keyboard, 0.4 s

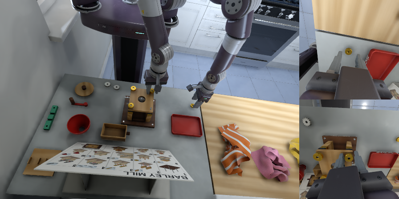R 100 575 437, 0 100 0, 99 0 17, 33. L 359 665 452, 0 100 0, -5 0 -100, 44. Base. Camera 716, 12 83 55, 99 -15 0

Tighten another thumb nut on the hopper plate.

R> q2 x33
